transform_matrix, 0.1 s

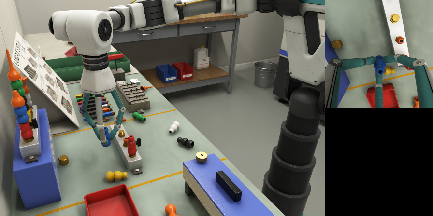R 624 -164 90, 1 0 -100, -60 80 0, 13, tips 0 -11 197, 12 7 198, -11 7 198. Base. Camera 796 452 510, -44 -77 -47, -87 50 -1
matrix: -0.801 -0.599 0.005 0.624 -0.599 0.801 0.001 -0.164 -0.005 -0.003 -1.000 0.090; gripper: 0.013; thumb: 0.000 -0.011 0.197; index: 0.012 0.007 0.198; middle: -0.011 0.007 0.198
base: 0.000 0.000 0.000

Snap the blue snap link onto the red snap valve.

matrix: -0.801 -0.599 -0.003 0.582 -0.599 0.801 0.000 -0.141 0.002 0.002 -1.000 0.127; gripper: 0.024; thumb: 0.000 0.012 0.188; index: -0.019 -0.011 0.183; middle: 0.019 -0.011 0.183
